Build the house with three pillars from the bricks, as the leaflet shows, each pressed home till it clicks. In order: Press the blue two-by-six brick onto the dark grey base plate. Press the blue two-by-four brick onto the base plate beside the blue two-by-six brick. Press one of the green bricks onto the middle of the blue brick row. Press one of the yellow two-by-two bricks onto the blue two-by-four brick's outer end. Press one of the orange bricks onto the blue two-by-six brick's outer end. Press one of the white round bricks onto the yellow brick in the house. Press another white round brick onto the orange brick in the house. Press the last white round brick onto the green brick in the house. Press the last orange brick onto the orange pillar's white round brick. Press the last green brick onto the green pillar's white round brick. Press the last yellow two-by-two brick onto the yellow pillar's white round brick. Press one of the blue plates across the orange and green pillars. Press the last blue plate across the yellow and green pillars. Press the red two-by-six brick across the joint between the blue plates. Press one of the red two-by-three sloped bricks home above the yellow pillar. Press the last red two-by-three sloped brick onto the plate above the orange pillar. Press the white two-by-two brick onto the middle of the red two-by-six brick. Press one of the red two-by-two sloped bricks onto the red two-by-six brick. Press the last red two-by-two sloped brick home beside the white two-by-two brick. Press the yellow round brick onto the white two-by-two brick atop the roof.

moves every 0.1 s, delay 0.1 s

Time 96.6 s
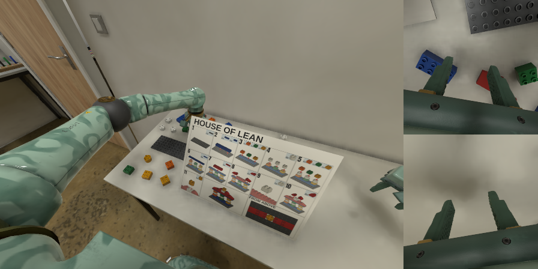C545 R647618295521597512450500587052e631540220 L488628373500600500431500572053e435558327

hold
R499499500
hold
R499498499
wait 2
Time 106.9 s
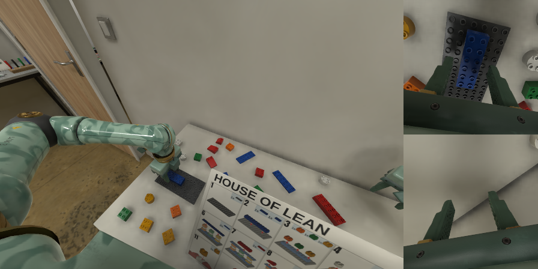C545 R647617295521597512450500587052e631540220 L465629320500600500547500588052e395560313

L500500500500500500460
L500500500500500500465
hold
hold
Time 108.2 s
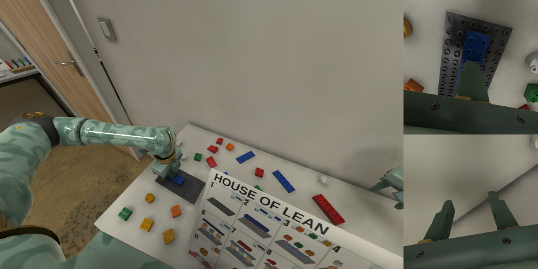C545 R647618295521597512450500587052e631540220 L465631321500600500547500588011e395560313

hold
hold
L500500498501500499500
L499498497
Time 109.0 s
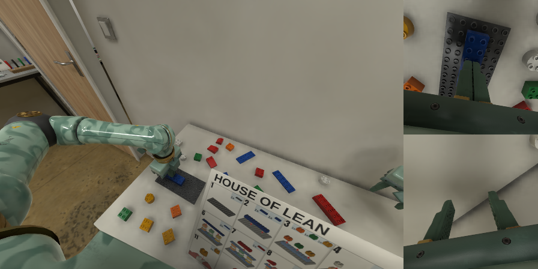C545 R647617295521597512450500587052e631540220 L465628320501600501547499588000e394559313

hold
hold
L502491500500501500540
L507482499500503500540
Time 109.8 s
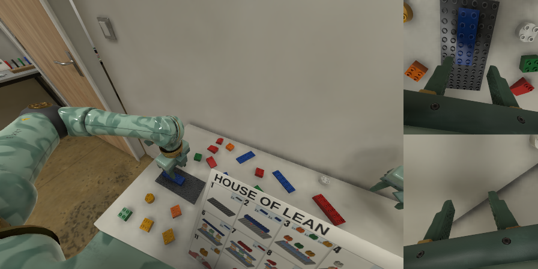C545 R647617295521597512450500587052e631540220 L474620320501600501558499582052e401557317

L542500496500518500500
L540502496500518500500
L538504497500518500500
L539505497500519499500
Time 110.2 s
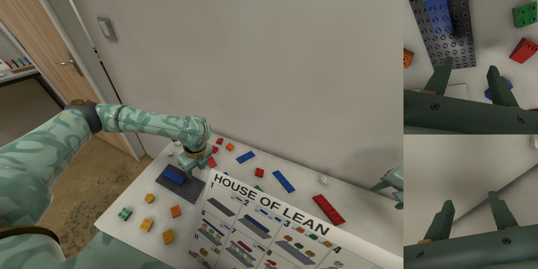C545 R647617295521597512450500587052e631540220 L492620319500600500577500563052e419558324

L539506496500518499500
L540508497501517499500
L539510497501516499500
L535511497501514500500
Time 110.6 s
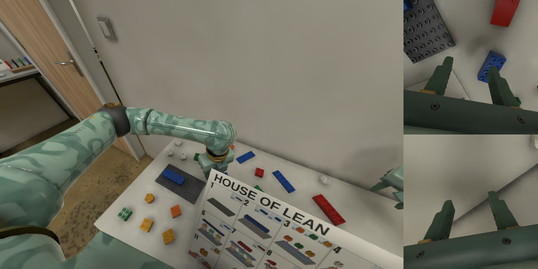C545 R647617295521597512450500587052e630540220 L511624317500600500592500538052e440563326

L527512498500511500500
L517513498500507499500
L508509499
L502503500501501499500
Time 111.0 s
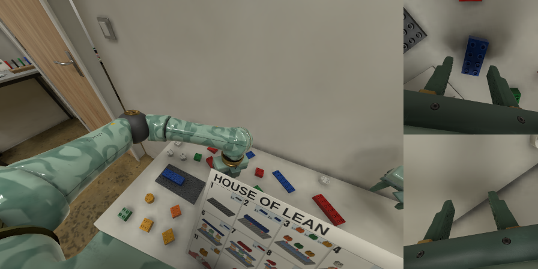C545 R647617295521597512450500587052e630540220 L519629317500600499596500527052e448566324

hold
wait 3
L499500500
hold
hold
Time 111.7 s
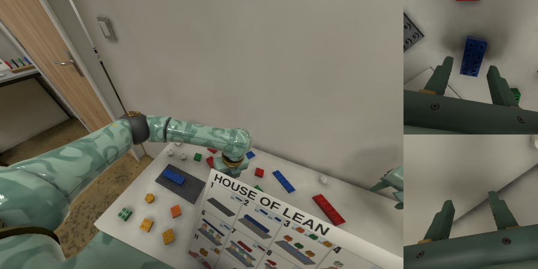C545 R647617295521597512450500587052e631540220 L520629317500600500596500527052e448567324

L499499500
hold
L500501500
L500512502500499500500
L500521503500498500500
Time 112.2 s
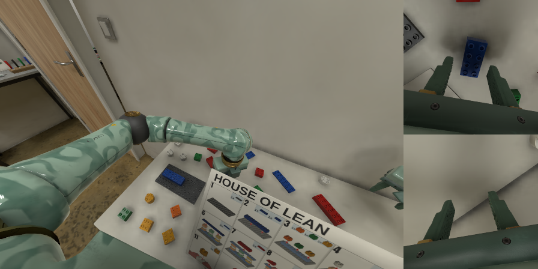C545 R647617295521597512450500587052e631540220 L519631318500600500596500528052e448568323

L500518503
L500510501
L500503500
hold
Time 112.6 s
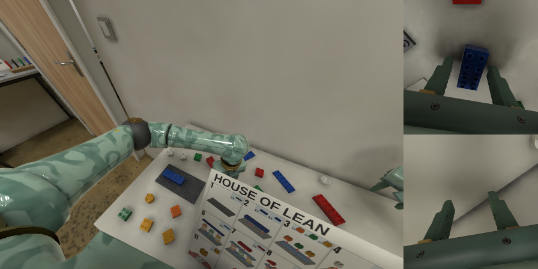C545 R647617295521597512450500587052e631540220 L519636318500600500596500529052e448572322

hold
L500500500500500500460
L500500500500500500460
L500500499500500500462
hold
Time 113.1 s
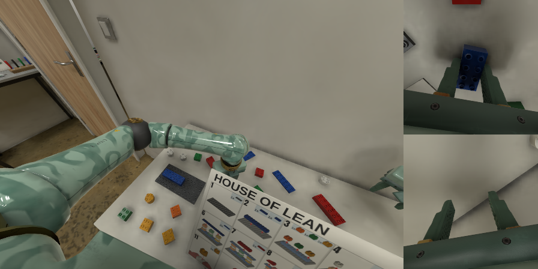C545 R647617295521597512450500587052e631540220 L519637318500600500596500529031e448572322

hold
hold
L499492500500499500500
L498484502500498500500
L498478505500494500500
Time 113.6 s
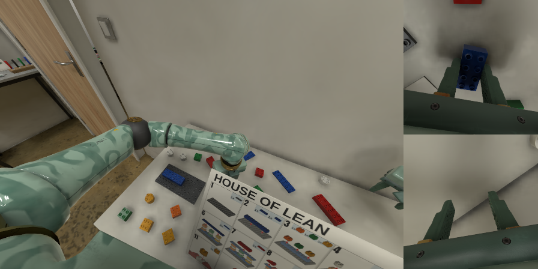C545 R647617295521597512450500587052e630540220 L519634318500600500595500530031e448571322

L497476508500490501500
L496478513499488501500
L495481517499486501500
L494486521500485501500
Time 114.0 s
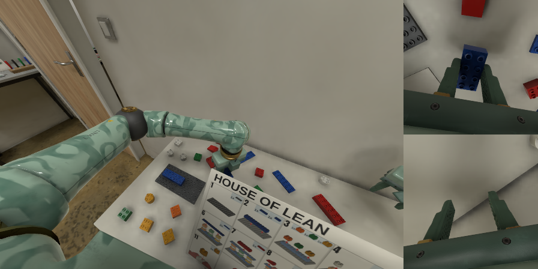C545 R647617295521597512450500587052e630540220 L518625323500600500590501544031e447564325

L493490523500486500500
L493495523500487500500
L494499522500488500500
L496505515500491500500
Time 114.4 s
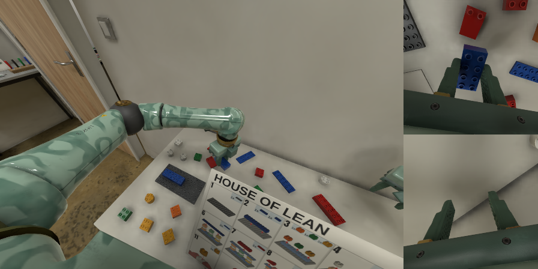C545 R647617295521597512450500587052e631540220 L515622334499600499578501563031e445560326

L498509509500494500500
L499507504
L499502501501499500500
hold
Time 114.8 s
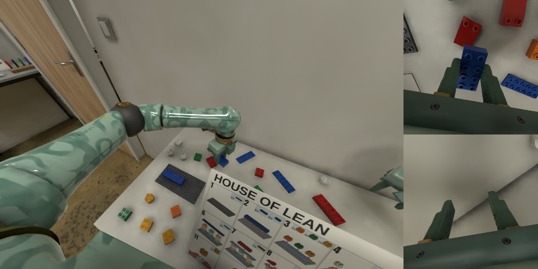C545 R647617295521597512450500587052e631540220 L514625336499600499574502567031e445561326

hold
B499500501
B495497510
B488491525
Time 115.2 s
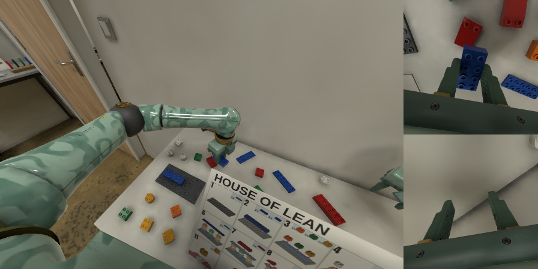C545 R647618295521597512450500587052e630540220 L514625336499600500574501567031e445561326

B479484542
B473478555
L500499498 B469475563
B467474567
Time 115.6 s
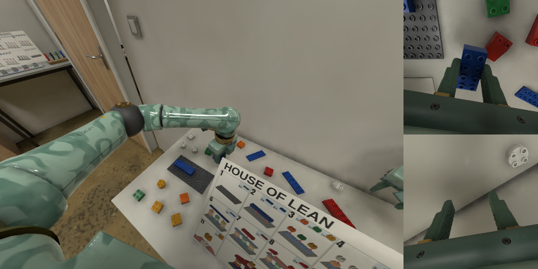C545 R647617295521597512450500587052e630540219 L514625336499600500574501567031e447561329

B469476563
B473478555
B479483542
B488491525
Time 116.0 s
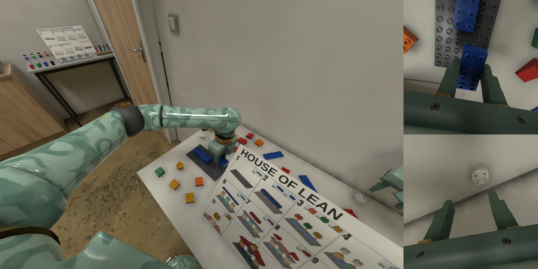C545 R647617295521597512450500587052e630540220 L514625336499600500574501567031e446562328

hold
hold
hold
hold
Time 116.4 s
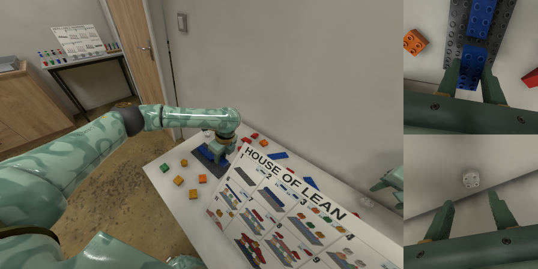C545 R647617295521597512450500587052e630540220 L514625336499600499574501567031e444561326

hold
hold
L499505501
L499511501
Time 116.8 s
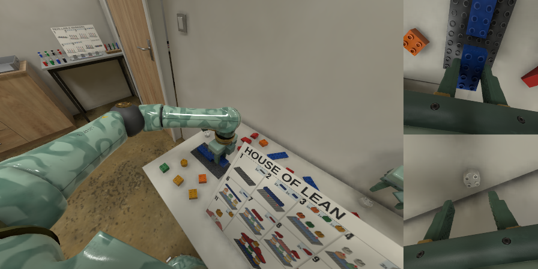C545 R647617295521597512450500587052e630540220 L514626336499600500574501567031e444562326

L499514501
L500512500
L500507499
L500502499
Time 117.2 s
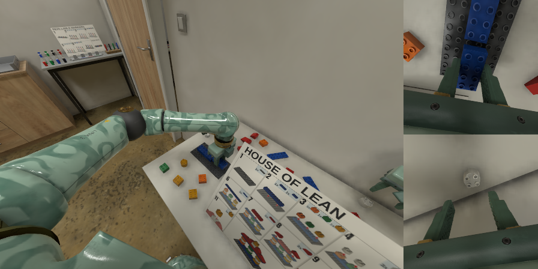C545 R647617295521597512450500587052e631540220 L514631336499600500574501567031e445565325

hold
L500499500
hold
hold
hold
L500499499
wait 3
L498504501500500499500
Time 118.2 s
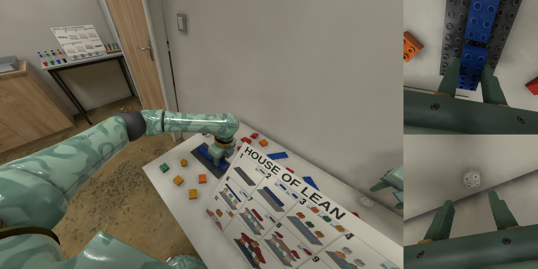C545 R647617295521597512450500587052e631540220 L514631336499600500574501567031e445565325

L496507503
L496507503
L497505502
L498504501
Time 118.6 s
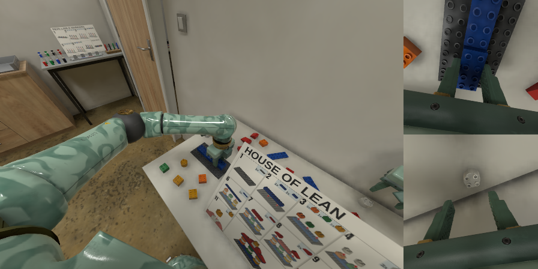C545 R647617295521597512450500587052e631540220 L513633337500600500574501567031e444567324

L499503500
L500502499
L500502499
L500505499
L500508499
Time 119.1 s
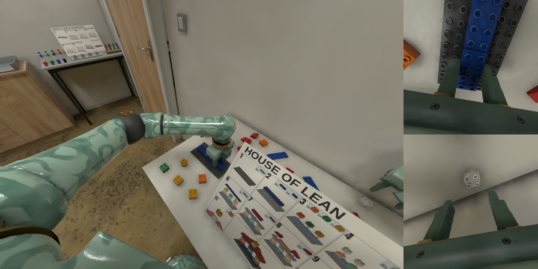C545 R647617295521597512450500587052e631540220 L513634338499600500574500567031e444567324

L500511499
L500514499
hold
hold
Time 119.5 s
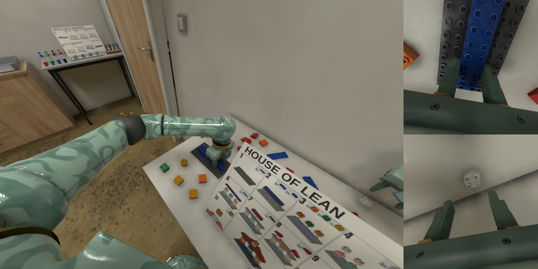C545 R647617295521597512450500587052e631540221 L513636338499600500574500567032e444568324

hold
L500504500
L500500500
L500499500
L500499500500500500521
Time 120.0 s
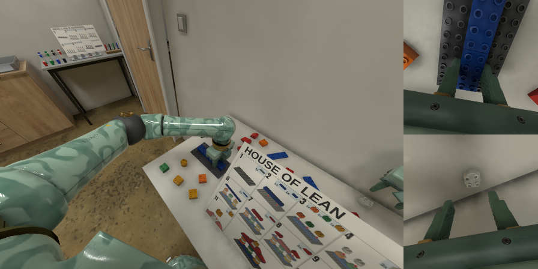C545 R647617295521597512450500587052e631540220 L513635338499600500574501567031e444568324

hold
hold
hold
hold
hold
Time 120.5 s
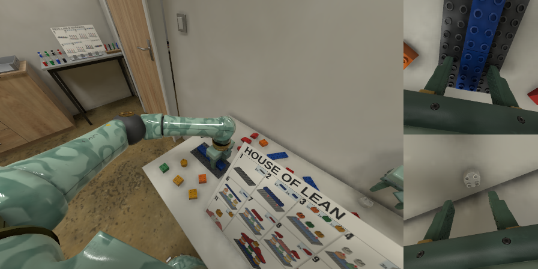C545 R647617295521597512450500587052e631540220 L513635338499600500574501567052e444568324

L497492499
L492484499
L482479499
L472480497
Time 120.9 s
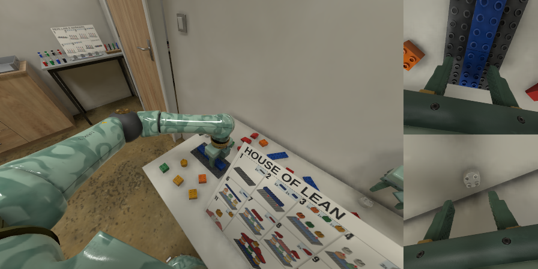C545 R647617295521597512450500587052e630540220 L510631338500600500574500567052e442566325

L462484497500499500500
L455489496
L452493496499499500500
L451497496499499500500
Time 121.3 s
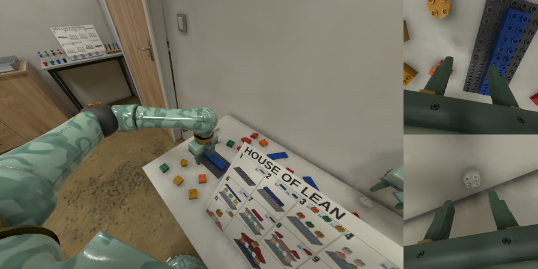C545 R647617295521597512450500587052e631540220 L494625336500600501573499568052e426561325

L451500496
L450501496500499500500
L451502496
L452503496499499501500
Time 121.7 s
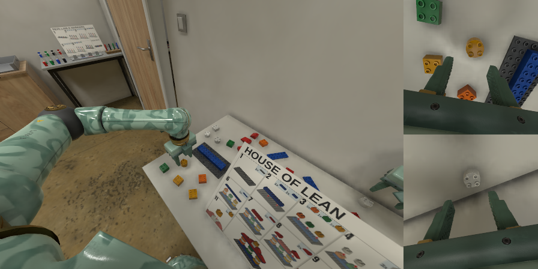C545 R647617295521597512450500587052e631540220 L473624335501600501572499569052e406560319

L456505496499499501500
L463507497
L473510498500499500500
L482511498
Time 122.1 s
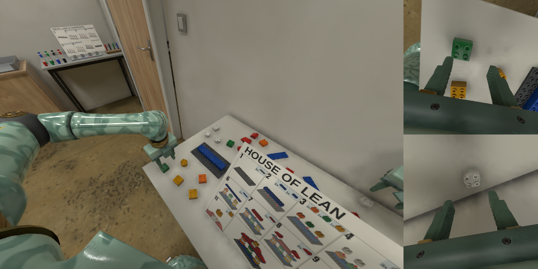C545 R647617295521597512450500587052e631540220 L456627333500600500571500570052e391558310

L491507499
hold
hold
hold
L500512498500499500500
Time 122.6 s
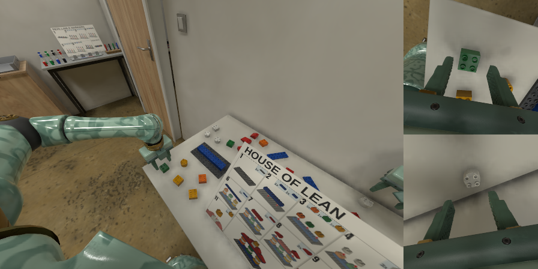C545 R647617295521597512450500587052e631540220 L453629333500600500571500570052e387558307

L499523497500498500500
L499521497
L500510499
L500503499
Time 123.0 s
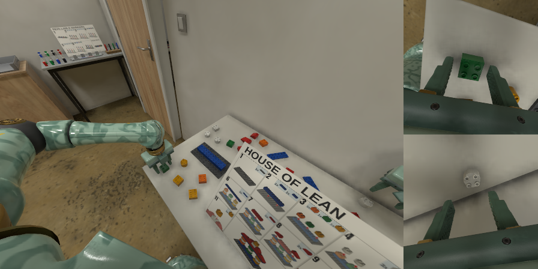C545 R647617295521597512450500587052e631540220 L453637332500600500570500572052e388562307

hold
hold
L500500500500499500460
L500500500500500500460
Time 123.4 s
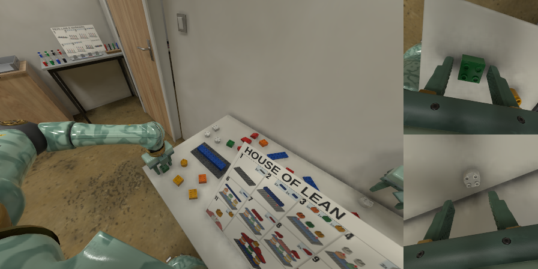C545 R647617295521597512450500587052e631540220 L453637332500600500570500572052e388562307

L500500500500500500460
L499499500500500500490
L499499500500500500490
L500499500500500500490
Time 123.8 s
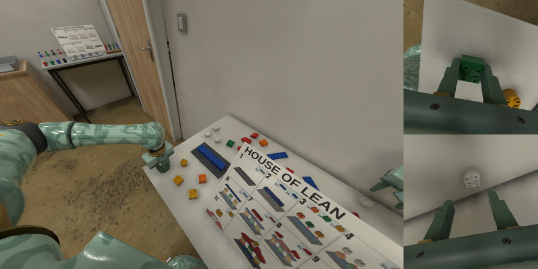C545 R647617295521597512450500587052e631540220 L452637332500600500570500572031e388562307

hold
L500500499
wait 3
L502491500
L506483501
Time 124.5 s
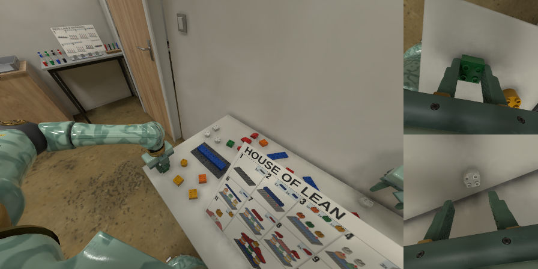C545 R647617295521597512450500587052e631540220 L452637332500600500570500572031e388562307

L515478504
L525477506500501500500
L536480509
L543484511500501501500
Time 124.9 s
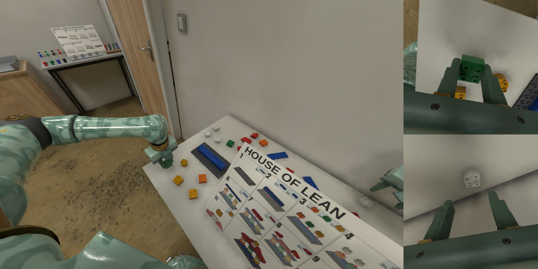C545 R647617295521597512450500587052e631540220 L461628334500600500570500571031e395560313

L547488512500502501500
L546492512500502500500
L547495512
L547496512500501500500
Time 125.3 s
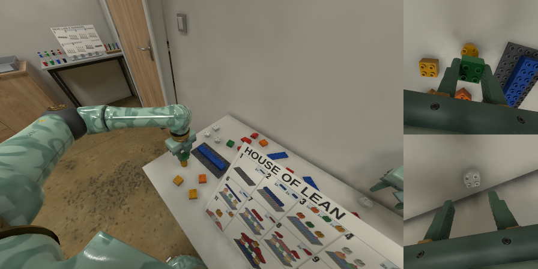C545 R647617295521597512450500587052e631540220 L480624340499600499571501570031e415560323

L544498510500502500500
L540500510
L532503508
L524505506
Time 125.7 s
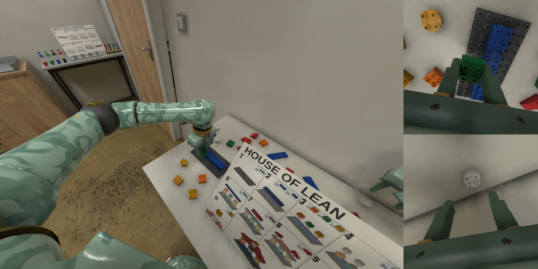C545 R647617295521597512450500587052e630540220 L499623344499600498573502569031e432561326

L515507504
L508508502
hold
L501501500
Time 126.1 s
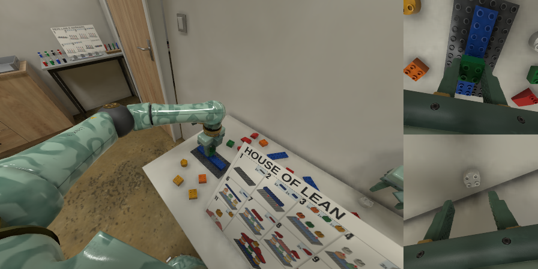C545 R647617295521597512450500587052e630540220 L504626346499600499573502569031e437562326

L500500500500501500500
hold
hold
L500504500
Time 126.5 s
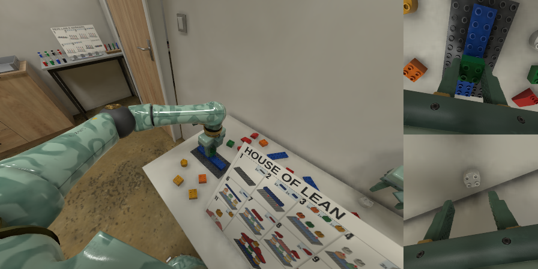C545 R647617295521597512450500587052e631540220 L505627346499600499573502568031e437563326

L500508501501500500500
L500508500
L500505499
L500502500
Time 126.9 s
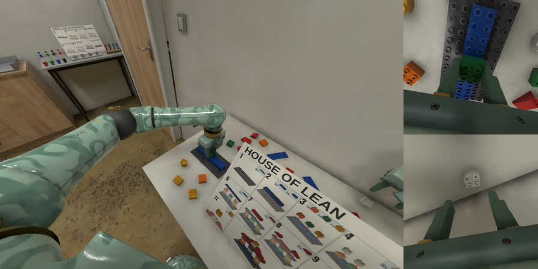C545 R647617295521597512450500587052e631540220 L505630346499600499573501568031e438565325

L500501500
L500502500
L500503499
L500506499
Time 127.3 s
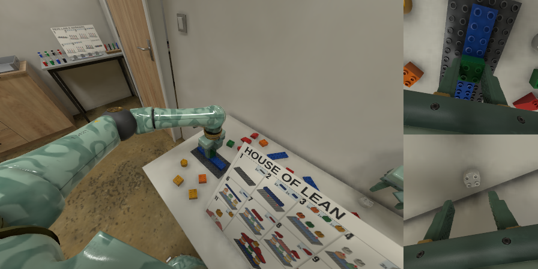C545 R647617295521597512450500587052e631540220 L505630346499600500573501568031e438565325

L500509499
hold
L500508500
hold
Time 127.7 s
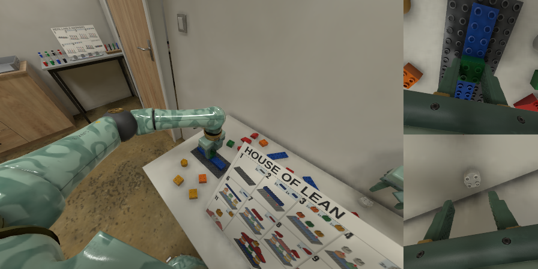C545 R647618295521597512450500587052e631540221 L505631347499600500573501568031e438566325

hold
L500502500
L499499500
hold
L500499499499500500521
